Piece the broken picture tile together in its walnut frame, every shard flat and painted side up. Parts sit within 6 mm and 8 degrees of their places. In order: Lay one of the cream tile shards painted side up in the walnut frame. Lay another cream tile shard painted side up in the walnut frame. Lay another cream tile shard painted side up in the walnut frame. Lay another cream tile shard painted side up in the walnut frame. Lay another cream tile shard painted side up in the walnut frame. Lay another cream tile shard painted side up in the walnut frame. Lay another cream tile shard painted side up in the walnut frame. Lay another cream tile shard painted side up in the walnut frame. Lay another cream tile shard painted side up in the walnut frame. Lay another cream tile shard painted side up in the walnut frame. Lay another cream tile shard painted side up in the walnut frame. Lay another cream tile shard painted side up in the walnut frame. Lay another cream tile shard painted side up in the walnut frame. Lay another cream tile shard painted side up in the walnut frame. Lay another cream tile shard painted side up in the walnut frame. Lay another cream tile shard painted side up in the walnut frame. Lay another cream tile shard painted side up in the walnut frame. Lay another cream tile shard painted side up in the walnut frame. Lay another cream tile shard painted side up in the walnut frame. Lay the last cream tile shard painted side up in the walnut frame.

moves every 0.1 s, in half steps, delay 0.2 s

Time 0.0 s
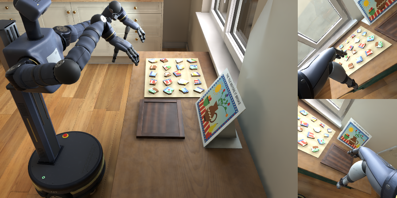C538 R469643515500600500599500488096t515488623i521606624m504606625r487607622l472604602e423615442 L475656605500600500401500511096t515512623i521394624m504394625r487393622l472396602e411651663

hold
Lm500502500
Li498500500m500519499r500511501l500502501
Li496500500m500544485r500542494l502524507
Li495500500m501555462r502564467l506554496
Lm502542456r503552448l507562468
Li498500500m502518468r502524453l504538454
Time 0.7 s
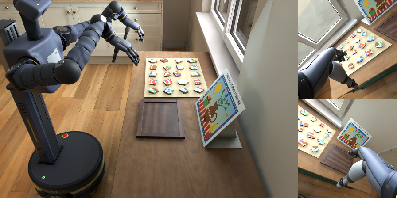C538 R469643515500600500599500488096t515488623i521606624m504606625r487607622l472604602e423615442 L475656605500600500401500511086t515512623i518395624m504427618r487422620l473410608e411651663

Ll502512463
Lm501501494l500499483
Lm500501496r500500498
B502500496
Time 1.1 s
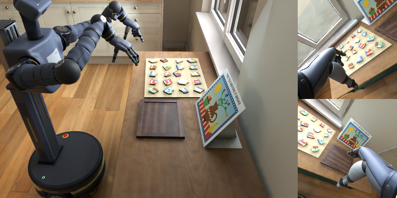C538 R469643515500600500599500489096t515488623i521606624m504606625r487607622l472604602e423615442 L475656605500600500401500511072t515512623i516395624m506456578r490460568l478461563e411651663

Lm500500498 B507500486
B513500472
R504502496 L504502496 B519499458
L505502494 B525499447
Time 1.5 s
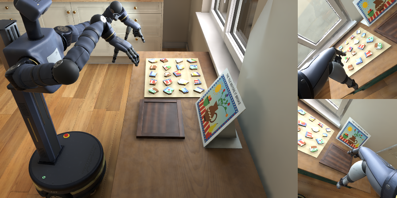C538 R470643512500600500599500486096t515488623i521606624m504606625r487607622l472604602e422615441 L478655602501600499401501514072t515512623i516395624m506457574r490460567l478461560e414651661

R502502494 B529498438
L501500496 B532498431
R498500496 B535498427
L500498497 B536498426
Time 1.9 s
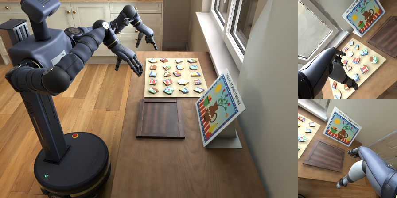C538 R475643489500600500595500469096t515488623i521606624m504606625r487607622l472604602e417615428 L499656575500600500405500530072t515512623i515394624m506457574r490460567l478461560e442651647

B535498425
B533498429
B530498436
B526498445
